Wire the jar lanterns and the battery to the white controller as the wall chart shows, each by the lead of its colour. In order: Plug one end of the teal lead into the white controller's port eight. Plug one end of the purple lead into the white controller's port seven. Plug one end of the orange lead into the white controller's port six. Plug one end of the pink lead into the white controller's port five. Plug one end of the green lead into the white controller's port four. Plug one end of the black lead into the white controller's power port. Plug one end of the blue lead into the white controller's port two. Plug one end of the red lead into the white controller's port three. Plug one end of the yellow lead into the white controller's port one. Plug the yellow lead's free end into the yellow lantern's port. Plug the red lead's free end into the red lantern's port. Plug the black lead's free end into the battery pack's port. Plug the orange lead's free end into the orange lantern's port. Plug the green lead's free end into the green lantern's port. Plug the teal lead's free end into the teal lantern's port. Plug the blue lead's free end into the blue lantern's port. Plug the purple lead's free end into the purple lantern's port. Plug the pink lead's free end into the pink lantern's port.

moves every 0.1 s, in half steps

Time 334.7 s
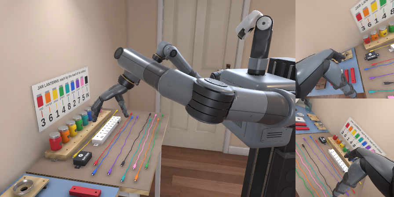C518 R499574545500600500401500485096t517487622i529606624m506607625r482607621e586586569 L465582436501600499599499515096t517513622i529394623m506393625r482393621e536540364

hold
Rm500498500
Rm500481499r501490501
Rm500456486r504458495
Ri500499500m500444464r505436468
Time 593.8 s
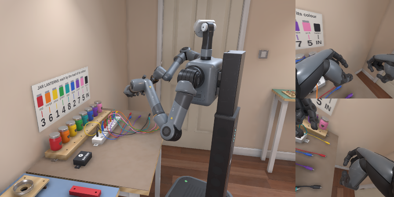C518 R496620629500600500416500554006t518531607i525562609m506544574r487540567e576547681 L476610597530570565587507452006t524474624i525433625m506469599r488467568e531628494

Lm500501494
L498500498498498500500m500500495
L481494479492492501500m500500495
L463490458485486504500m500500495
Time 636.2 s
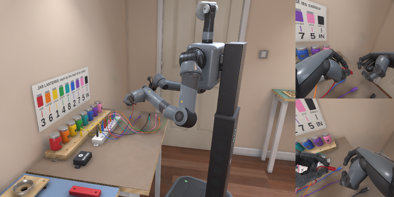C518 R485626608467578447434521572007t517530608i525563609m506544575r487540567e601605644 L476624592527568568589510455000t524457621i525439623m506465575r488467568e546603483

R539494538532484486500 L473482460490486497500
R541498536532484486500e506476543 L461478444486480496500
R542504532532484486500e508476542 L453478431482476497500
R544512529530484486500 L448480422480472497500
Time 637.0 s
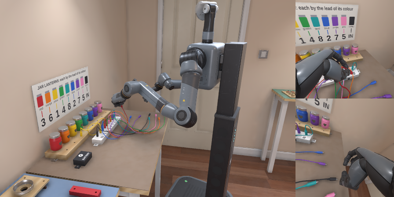C518 R502633621493599486420503560007t517530608i525563609m506544575r487540567e605597657 L455617562509583556599497488000t524457621i525439623m506465575r488467568e545600479

R512544502526486490500 L443492417478470497500
R504536499520490491500 L441494415478470497500
R500520498511494495500 L441496417480472495500
R500508498504498499500 L441496417480472495500
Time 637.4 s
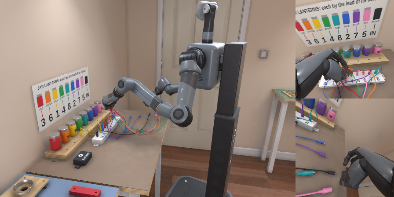C518 R504641622499600500416500554007t517530608i525563609m506544575r487540567e603597657 L443616543501590544599494511000t524457621i525439623m506465575r488467568e539599478

L443498417478470497500
L443498419478470497500e461484492
Re497496506 L441500419478470497500
L441504417478470497500
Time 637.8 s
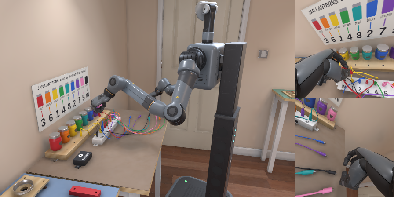C518 R504641622500600500416499554007t517530608i525563609m506544575r487540567e602597657 L430616525496596529594494533000t524457621i525439623m506465575r488467568e531595476

L441508417478472495500
L443508419480472495500
L443510419480470497500
L443514419478470497500
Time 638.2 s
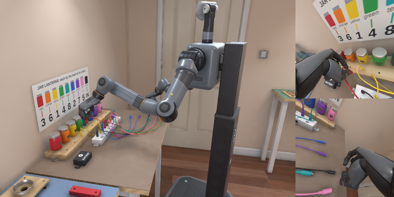C518 R504641622500600500416499554007t517530608i525563609m506544575r487540567e602597657 L417618506495599513585497553000t524457621i525439623m506465575r488467568e522592478

L444518423480472497500
L449520430482474497500e456478510
L456524439484480498500
L461526446490488501500
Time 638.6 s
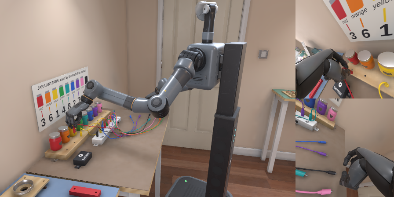C518 R504641622500600500416500554007t517530608i525563609m506544575r487540567e602597657 L406622490497600499573503568000t524457621i525439623m506465575r488467568e512587480

L468532455496494501500
L473536462
L480534473
L490530484
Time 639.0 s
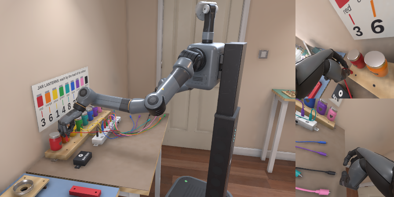C518 R504641622500600500416499554007t517530608i525563609m506544575r487540567e602597657 L400630482497600497571505570000t524457621i525439623m506465575r488467568e509586483

L497522495
hold
L500502500
L500500500
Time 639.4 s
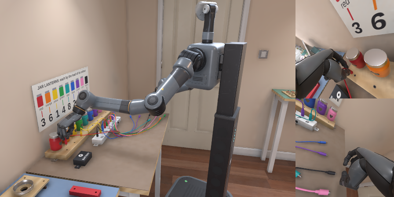C518 R504641622500600500416500554007t517530608i525563609m506544575r487540567e602597657 L400632481496600497571505570000t524457621i525439623m506465575r488467568e509586483

hold
hold
hold
hold
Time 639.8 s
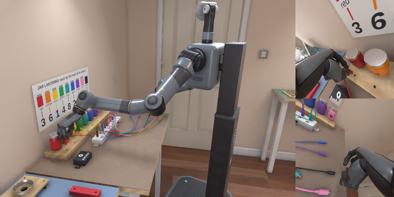C518 R504641622500600500416500554007t517530608i525563609m506544575r487540567e602597657 L400633481496600497571505570000t524457621i525439623m506465575r488467568e509586483

L501506504494500499500
L503514510490502497500
L501516510490502497500
L499514504492500499500
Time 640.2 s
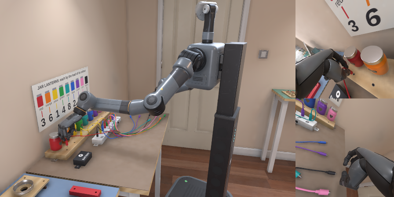C518 R504641622500600500416500554007t518530608i525563609m506544575r487540567e602597657 L400635482498600491572508569000t524457621i525439623m506465575r488467568e508587485

L500512500
L501512496498500500500
L501508494
L499506496
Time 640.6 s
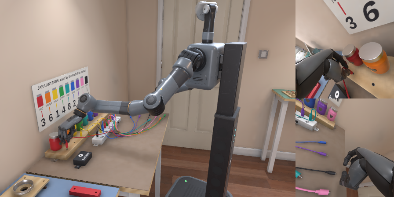C518 R504641622500600500416500554007t517530608i525563609m506544575r487540567e602597657 L400637482498599489572509569000t524457621i525439623m506465575r488467568e508587485

L499506496
L500508498
L502510498
L502510498
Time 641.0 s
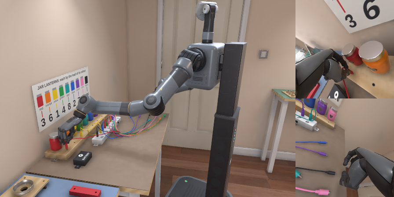C518 R504641622500600500416500554007t517530608i525563609m506544575r487540567e602597657 L400639481498599489572509569000t524457621i525439623m506465575r488467568e508587486

L502512498
L502514500
L502514500
hold
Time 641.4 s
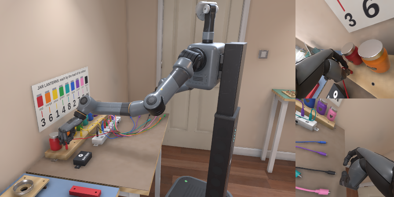C518 R504641622500600500416499554007t517530608i525563609m506544575r487540567e602597657 L400640481497599489572509569000t524456621i525439623m506465575r488467568e508588486

hold
hold
hold
L502514498
L502518498
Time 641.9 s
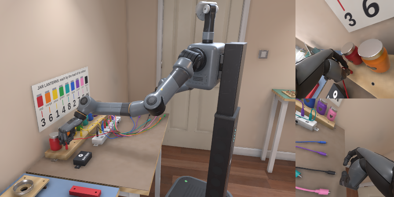C518 R504641622500600500416499554007t517530608i525563609m506544575r487540567e602597657 L400640481497599489572510569000t524456621i525438623m506465575r488467568e508588486

L500524500
L500526500t501493498
L502528498t501494499
Lt502495499i499508498
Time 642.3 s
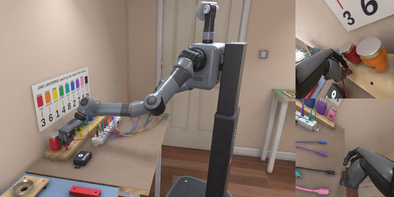C518 R505641622499600500416499554007t517530608i525563609m506544575r487540567e602597657 L400641481497599489572510569000t524456621i525438623m506465575r488467568e508588487

Lt502494498
L502510498t502495499
L500500498t501495498
L500498498
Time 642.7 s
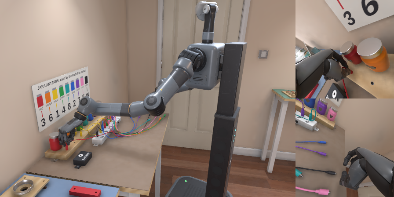C518 R504641622500600500416500554007t517530608i525563609m506544575r487540567e602597657 L400641481497599489572509569000t525457622i525438624m506465575r488467568e508588486

Lt500494497
Lt499493497
Lt499494498
Lt497499500i500504499
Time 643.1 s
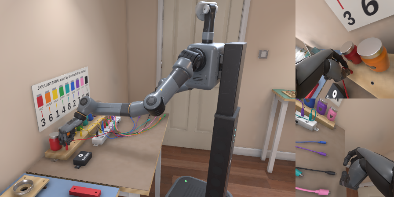C518 R504641622500600500416500554007t517530608i525563609m506544575r487540567e602597657 L400641481498599489572509569000t524457622i525438624m506465575r488467568e508588486

Lt500506501i500497500
Lt503505500
Lt504504499
Lt503505500i500497500
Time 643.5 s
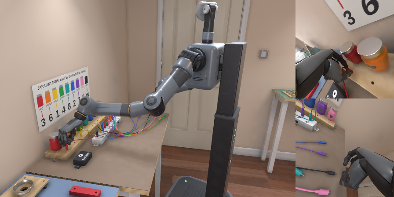C518 R504641622500600500416500554007t517530608i525563609m506544575r487540567e602597657 L400641481498599489572509569000t527462622i525436624m506465575r488467568e508588486

Lt499508501i500496500
Lt497511502i500497501
Lt497510502i500499501
hold
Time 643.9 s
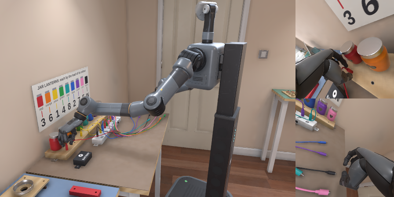C518 R504641622500600500416500554007t517530608i525563609m506544575r487540567e602597657 L400641481498599489572509569007t524473624i525432625m506465575r488467568e508588486

hold
R499520494 L500484500t500501500
R498538488 L500464500
R498544486500502500500 L500446500e496484483
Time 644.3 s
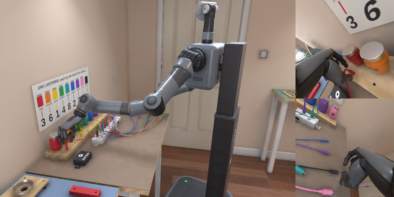C518 R504645621500600500416500554007t517530608i525563609m506544575r487540567e602598656 L400637481498599489572509569009t524474624i525433625m506465575r488467568e508587485

R498542488 L502436500
R499536492 L502438500
R501528496498500500500 L500450500
R500520498 L500470500
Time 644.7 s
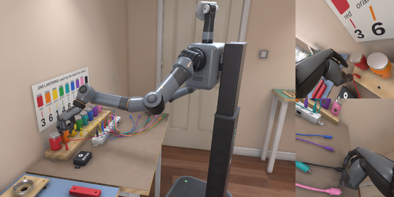C518 R503653619500600500416500555007t517530608i525563609m506544575r487540567e602600653 L400625481498599489572509569009t524474624i525433625m506465575r488467568e508584482

R500516500
R500512500
R500510500
R500510500
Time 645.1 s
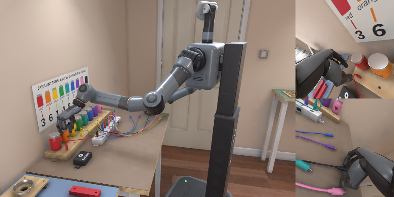C518 R503656619500600500416500555007t518530608i525563609m506544575r487540567e602600652 L400623481498599489572509569009t524474624i525433625m506465575r488467568e508584482

hold
R502506500i500501500
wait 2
R502504500t500504500i500496500
R500502500
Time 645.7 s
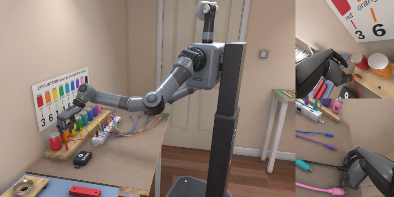C518 R503656619500600499416500555006t518530607i525563609m506544575r487540567e602600652 L400623481498599489572509569009t524474624i525433625m506465575r488467568e508584482

Ri500496500
Rt500502500i500496500
Rt500502500i500496500
Rt500498500i500500501
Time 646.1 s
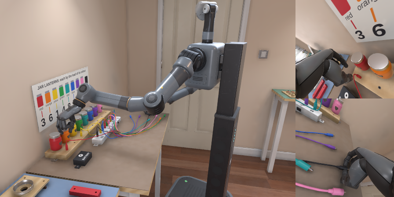C518 R503656618500600500416500555001t518534607i525558609m506544575r487540567e602600652 L400623481498599489572509569009t524474624i525433625m506465575r488467568e508584482

R502502502t500500499i500499499m500500499r500500499
Rt500502498i500498498m500500497r500500497
hold
Rt501504499i500496499m500500497r500500497
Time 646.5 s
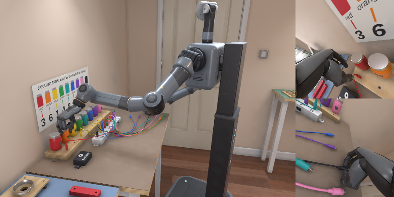C518 R503656619500600500416500555001t517533606i525557608m506544572r487540564e602600652 L400623481498599489572509569009t524474624i525433625m506465575r488467568e508584482

Rm500500497r500500497
Rm500500497r500500497
R500500500t501504499m500500497r500500497
R500488500t501506498i500494498m500500497r500500497e495496507 L510496514504504501500
